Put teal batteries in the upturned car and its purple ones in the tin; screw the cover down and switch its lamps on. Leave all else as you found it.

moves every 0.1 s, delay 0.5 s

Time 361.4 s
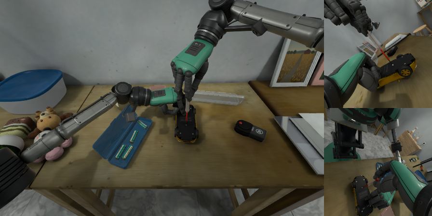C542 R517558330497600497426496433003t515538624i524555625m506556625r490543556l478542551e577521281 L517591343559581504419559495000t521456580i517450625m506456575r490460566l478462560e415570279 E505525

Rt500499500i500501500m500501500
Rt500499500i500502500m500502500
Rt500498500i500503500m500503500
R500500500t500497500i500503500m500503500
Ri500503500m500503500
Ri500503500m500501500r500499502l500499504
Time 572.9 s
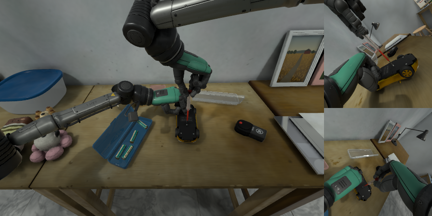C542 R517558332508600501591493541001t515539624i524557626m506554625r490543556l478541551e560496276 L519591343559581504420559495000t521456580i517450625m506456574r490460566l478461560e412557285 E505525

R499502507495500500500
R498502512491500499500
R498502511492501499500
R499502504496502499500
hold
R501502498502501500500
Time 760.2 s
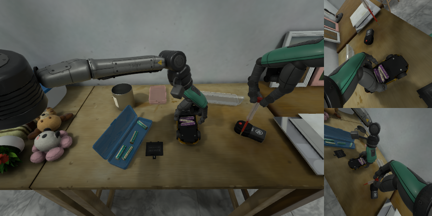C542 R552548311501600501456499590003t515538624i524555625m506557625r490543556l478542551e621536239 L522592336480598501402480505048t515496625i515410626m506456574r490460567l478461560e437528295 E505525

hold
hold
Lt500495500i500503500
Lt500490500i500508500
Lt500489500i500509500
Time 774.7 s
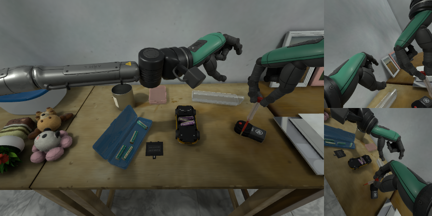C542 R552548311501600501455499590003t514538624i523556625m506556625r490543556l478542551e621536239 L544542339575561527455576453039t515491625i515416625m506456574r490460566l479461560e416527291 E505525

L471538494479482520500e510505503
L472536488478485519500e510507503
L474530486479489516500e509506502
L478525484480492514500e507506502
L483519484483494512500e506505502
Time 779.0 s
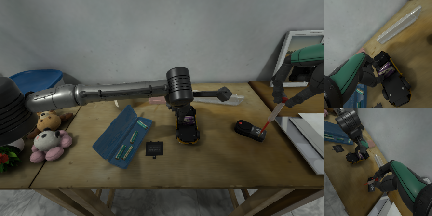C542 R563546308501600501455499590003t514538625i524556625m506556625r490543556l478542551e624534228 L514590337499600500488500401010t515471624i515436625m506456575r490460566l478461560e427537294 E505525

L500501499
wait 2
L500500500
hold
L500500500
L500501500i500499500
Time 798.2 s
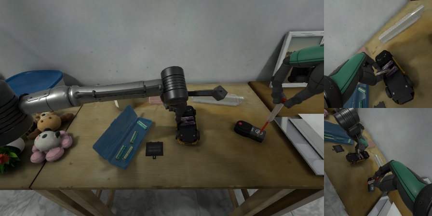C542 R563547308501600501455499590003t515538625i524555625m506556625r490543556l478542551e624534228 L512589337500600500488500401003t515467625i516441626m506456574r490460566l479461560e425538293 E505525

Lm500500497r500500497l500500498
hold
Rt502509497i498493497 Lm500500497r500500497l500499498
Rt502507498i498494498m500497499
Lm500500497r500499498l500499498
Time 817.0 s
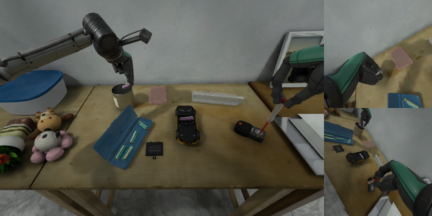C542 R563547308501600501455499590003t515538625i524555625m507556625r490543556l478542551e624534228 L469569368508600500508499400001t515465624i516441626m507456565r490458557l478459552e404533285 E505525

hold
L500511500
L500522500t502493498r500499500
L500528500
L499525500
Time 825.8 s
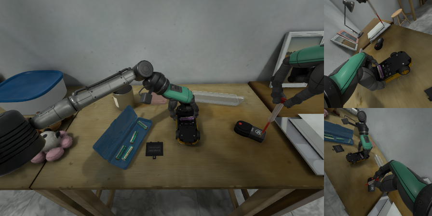C542 R563547308501600501455499590003t515539624i523556626m506556625r490543556l478542551e624534228 L519592340519598499402519506037t515489624i515417626m506456574r490460565l479461559e423553290 E505525

Li501509499m500500497r500499497l500500498
Lm500500497l500500498
Lm500500497r500499497l500499498
hold
Lm500499498r500499498l500499499
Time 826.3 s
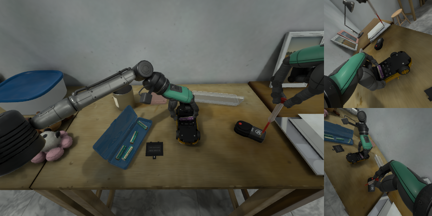C542 R563547308501600501455499590003t515539624i523556626m506556625r490543556l478542551e624534228 L519592340519598499402519506034t515487625i515419626m506456568r490460561l479460555e423553290 E505525

hold
L500500500
Lr499499499l500499499
Rt500510497i499492497m501496499 L499499500499500497500
L497497500499500491500
L495496500499500486500t501490499
L494495500500500484500
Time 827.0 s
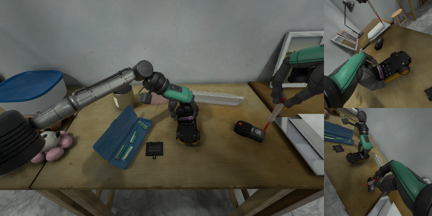C542 R563547308501600501455499590003t515539624i523556626m506556625r490543556l478542551e624534228 L519592340519598499402519506034t515487625i515420625m506455563r490458556l478459552e423553290 E505525

L496496500500499488500t500491499e490511492
L498498501500499494500e495504497
hold
hold
hold
hold
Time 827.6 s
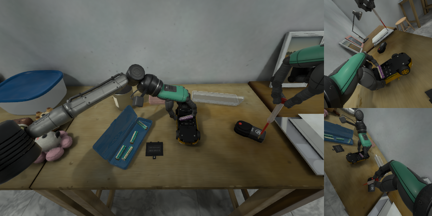C542 R563547308501600501455499590003t514538624i524555625m507557626r490543556l478542551e624534228 L518590340534594497406535506033t515486625i515420625m506455563r489457556l478458551e420558287 E505525

Lt500494500i500506500
Lt500498500i500502500
Rt502511497 Lt500501500i500499500
Lt500501500
Lt500502500i500499500
Lt500502500i500499500
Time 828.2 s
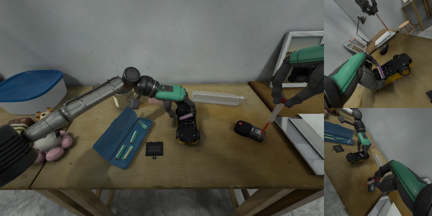C542 R563547308501600501455499590003t514538624i524555625m507557626r490543556l478542551e624534228 L518589340539592498408539505032t515485624i515420625m506455563r489457556l478458551e418559286 E505525

Lt500506500i500496500m500500501r500500501l500500501
Rt502511496m499495497 Lt500505500i500496500m500501505r500501504l500501504
Li500498500m500502507r501503505l500501503
Lm500501507r500502506l501502505
Lm500500506r500500504l501500503
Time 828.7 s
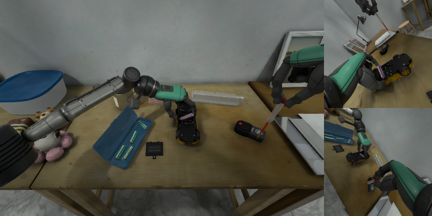C542 R563547308501600501455499590003t514538625i524555625m507557626r490543556l478542551e624534228 L518590340539592498408539505037t515488625i515416625m506455563r489457556l478458551e418559286 E505525

Lr500500504l500500503
Lr500500502l500500502
Lr500500502
Lr500500502
Ll501500501
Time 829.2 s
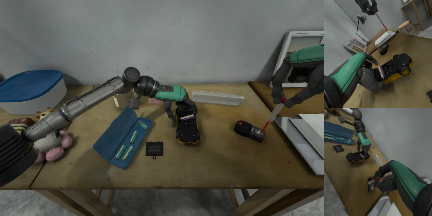C542 R563547308501600501455499590002t515538624i524555625m506557625r490543556l478542551e624534228 L518590340539592498408539505043t515493625i515413625m506457571r490460562l478460556e418559286 E505525

hold
Ll501501501
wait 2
L500494500
L500489500
L500485500
L499487499
L499491499
hold
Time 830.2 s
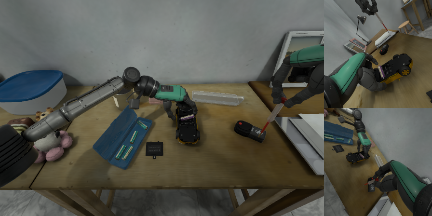C542 R563547308501600501455499590002t515538624i524555625m506557625r490543556l478542551e624534228 L518590340539592498408539505043t515493625i515413625m506457574r490460566l479461560e418559286 E505525

L500499500
hold
hold
L503498500499491503500t500496500i500506500
L505496499498481506500t500490500i500512500
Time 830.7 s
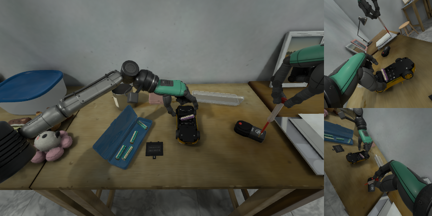C542 R563547308501600501455499590002t515538624i524555625m506557625r490543556l478542551e624534228 L518584340539592498408539505043t515493625i515413625m506457574r490460566l479461560e418557287 E505525

L507494498498476508500t500490500i500512500
L507494498498476508500t500490500i500512500
L508495499498476507500t500491500i500512500
L507495499497476507500t500491500i500505500e500477506
L507496498497476506500t500491500i500505500
L507497499497475506500t501497499i501506499r500500499
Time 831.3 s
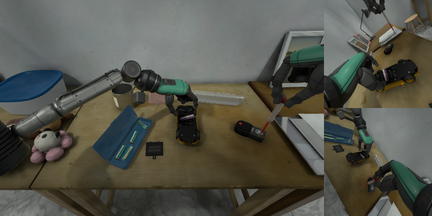C542 R563547308501600501455499590002t515538624i524555625m506557625r490543556l478542551e624534228 L519583340534594502407534489032t515487625i515422625m506457574r490460566l479461560e416555287 E505525

L506499499497475505500t500499500i500502500
L505500499498475503500t500498500i500501500
L504501499498474502500t500493499i500504499m500500499r500500499l500500499
Rt503511496m500495498 L504502499498474502500t500499500i500501500m500500501r500500501l500500501
L504503499498474502500t500501500i500499500m500500501r500500501l500500501
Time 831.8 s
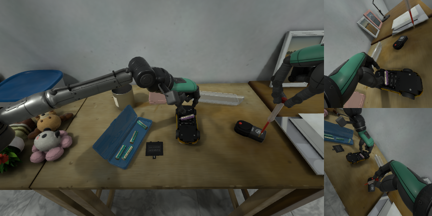C542 R563547308501600501455499590002t515538624i524555625m506557625r490543556l478542551e624534228 L522581340519598509416521450013t515473625i515434625m506457574r490460566l479461560e414545289 E505525

L503504499498475502500t500502501e523498506
L503504499498475501500e524498506
L503503499498475501500e527498506
L503505498497474502500
L503503499498476502500t500500499
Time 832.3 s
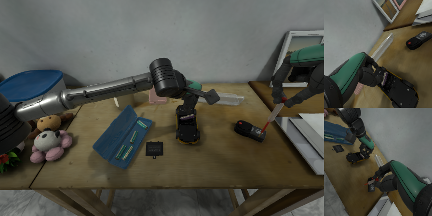C542 R563547308501600501455499590003t515538624i524555625m506557625r490543556l478542551e624534228 L523582340510599512445515418007t515470624i516438625m506457574r490460566l479461560e421543292 E505525

L502502499499484501500
L501501499
hold
hold
hold
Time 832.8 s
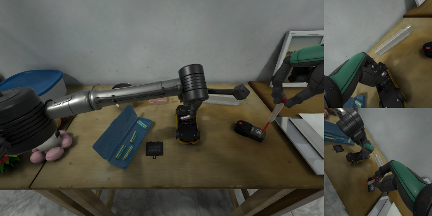C542 R563547308501600501455499590003t515538624i524555625m506556625r490543556l478542551e624534228 L525584340502599511485511402009t515471625i516436625m506457575r490460567l479461560e433543294 E505525

L501503500504499500500
L501506500508498500500
L501508499510498500500
L500508499510498500500
L500507499507498500500
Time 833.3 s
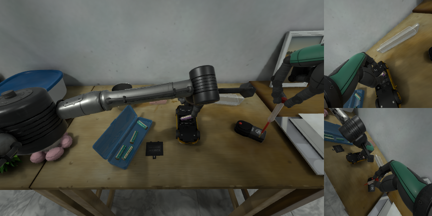C542 R563547308501600501455499590003t515538624i524555625m506556625r490543556l478542551e624534228 L525584339501599511495511401009t515471624i516436625m506457575r490460567l479461560e438544295 E505525

L500507500
L500506500501500500500
L500506500
L500504500
hold
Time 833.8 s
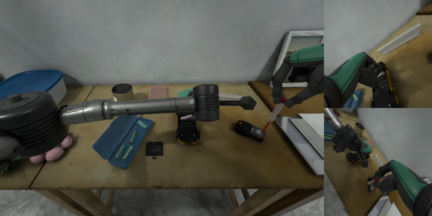C542 R563547308501600501455499590003t515538624i524555625m506556625r490543556l478542551e624534228 L525587340501597524498524403009t515471624i516436625m506457575r490460567l479461560e438545295 E505525

hold
Lt501500501
L500500500
Lt501501501
hold
Lt501502501
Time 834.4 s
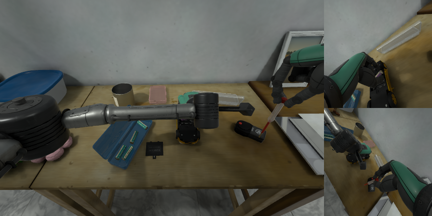C542 R563547308501600501455499590003t515538624i524555625m506556625r490543556l478542551e624534228 L525590340501597526498526403009t514470624i516436625m506457575r490460567l479461560e439547294 E505525

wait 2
Lt501495500i500503500
Lt501494500
Lt500494499i500504500
Li500504500
Lt500496499i500502499r500500499l500500499
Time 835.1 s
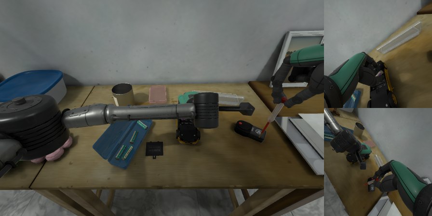C542 R563547308501600501455499590003t515538624i524555625m506556625r490543556l478542551e624534228 L525589340501597526498526403008t515469625i516436625m506457575r490460567l479461560e439547294 E505525

Lt501492498i501506498m500500497r500500497l500500498
Ll501500497
Li501506498m500500497r500500497
Lm500500497r500500497l501499497
Lm500500497r500500497
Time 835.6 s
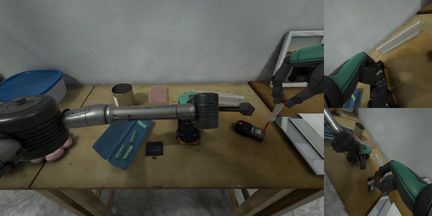C542 R563547308501600501455499590003t515538624i524555625m506556625r490543556l478542551e624534228 L525590340501597526498526403002t515465625i515439626m506457575r490460567l479461560e439547294 E505525

Lm500500497r500500497l500500498
Lm500500497r500500497l500500498
hold
Rm500496498 Lm500500497r500499498l500499498
hold
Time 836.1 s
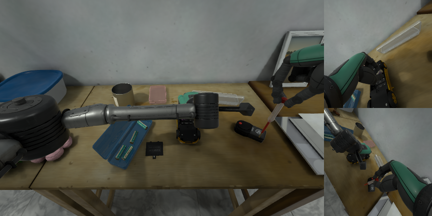C542 R563547308501600501455499590003t515538624i524555625m506556625r490543556l478542551e624534228 L525590340501597526498526403001t515464625i516440625m507456570r490460562l479460556e439547294 E505525

hold
Lm500499499r499498499l500499500
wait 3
L500497500
L500494500
L501493500
L503493499e503494501
L504492499499500500500e504493501
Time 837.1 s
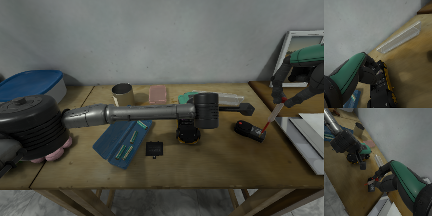C542 R563547308501600501455499590003t515538624i524555625m507557625r490543556l478542551e624534228 L525590340501597526498526403001t515464625i516440625m507455564r490458557l478459552e439547294 E505525

L504490500497500500500
L502488501494500500500
L501485501492501500500
L500484501491501500500
L500485501491501500500
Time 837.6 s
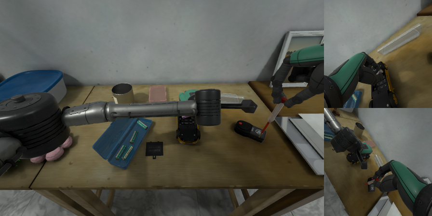C542 R563547308501600501455499590003t515538624i524555625m507557625r490543556l478542551e624534228 L526587340501597526498526403001t515464625i516440625m507455564r490458557l478459552e439546294 E505525

L500490500
L500495500498500500500
hold
hold
hold
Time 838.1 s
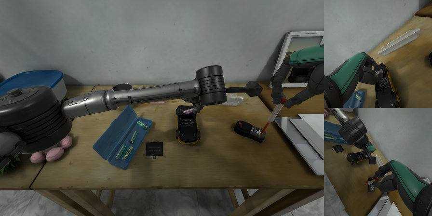C542 R563547308501600501455499590003t515538624i524555625m507557625r490543556l478542551e624534228 L527581340500599514497514401001t515464625i516440625m507455564r490458557l478459552e441543295 E505525

L485494503499500499500
L470487506498499499500e472494499
L460483508497498498500e465493497
L461483508497499498500e467494496
L462484509497499499500e468495494
L462486510497498499500e470496493
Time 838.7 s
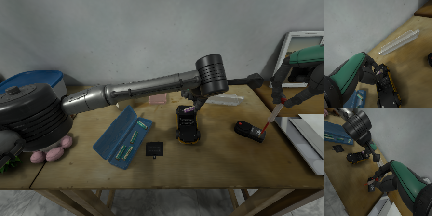C542 R563547308501600501455499590003t515538624i524555625m507557625r490543556l478542551e624534228 L527579340500599511497511401001t515464625i516440625m507455564r490458557l478459552e441542295 E505525

L462488513497498499500e473496492
L461492515498498498500e473498491
L462495518498498498500
L463498520499498498500
L464499522499497499500
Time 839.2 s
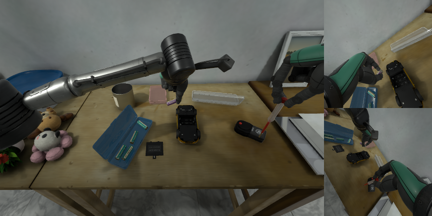C542 R563547308501600501455499590003t515538624i524555625m507557625r490543556l478542551e624534228 L510572344503600507499507400001t515464625i516440625m507455564r490458557l478459552e426539294 E505525

L464501523499497498500
L464501523500497498500
L465502523500497498500e486499492
L465501522500497498500
L465501523500497498500
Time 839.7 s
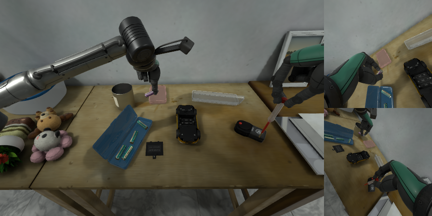C542 R563547308501600501455499590003t515538624i524555625m507557625r490543556l478542551e624534228 L491568352505600503503503400001t515464625i516440625m507455564r490458557l478459552e413538289 E505525

L465502522499497498500
L467501521
L478501514500499499500
L491500505
hold
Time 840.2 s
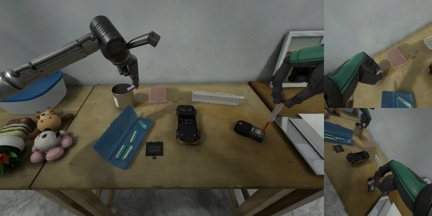C542 R563547308501600502455499590003t515538624i524555625m507557625r490543556l478542551e624534228 L474569364509600502508501400001t515464625i516440625m507455564r490458557l478459552e406539286 E505525

hold
hold
L500511500
L500521500
L500526500
